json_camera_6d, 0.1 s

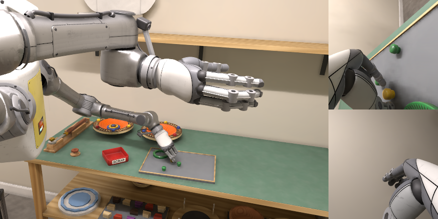R 135 -64 516, 97 -5 25, 24 46 -85, 104, tips 9 -10 133, 25 112 135, 7 113 135, -11 113 131. L 38 247 1415, 43 78 45, -37 -30 88, 20, tips 14 -26 134, 17 -76 136, 7 -47 80, -11 -43 71. Base. Camera 749, 4 -94 -34
{"right": {"position": [0.135, -0.064, 0.516], "rotation": [0.072, -0.887, -0.457, 0.240, 0.460, -0.855], "gripper": 0.104, "thumb": [0.009, -0.010, 0.133], "index": [0.025, 0.112, 0.135], "middle": [0.007, 0.113, 0.135], "ring": [-0.011, 0.113, 0.131]}, "left": {"position": [0.038, 0.247, 1.415], "rotation": [-0.823, 0.544, -0.164, -0.372, -0.298, 0.879], "gripper": 0.020, "thumb": [0.014, -0.026, 0.134], "index": [0.017, -0.076, 0.136], "middle": [0.007, -0.047, 0.080], "ring": [-0.011, -0.043, 0.071]}, "base": [0.000, 0.000, 0.000]}

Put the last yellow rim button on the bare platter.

{"right": {"position": [0.135, -0.064, 0.516], "rotation": [0.071, -0.887, -0.457, 0.241, 0.460, -0.855], "gripper": 0.104, "thumb": [0.009, -0.010, 0.133], "index": [0.025, 0.112, 0.135], "middle": [0.007, 0.113, 0.135], "ring": [-0.011, 0.113, 0.131]}, "left": {"position": [0.038, 0.247, 1.415], "rotation": [-0.821, 0.547, -0.163, -0.373, -0.297, 0.879], "gripper": 0.018, "thumb": [0.015, -0.028, 0.134], "index": [0.016, -0.074, 0.136], "middle": [0.007, -0.047, 0.080], "ring": [-0.011, -0.043, 0.071]}, "base": [0.000, 0.000, 0.000]}
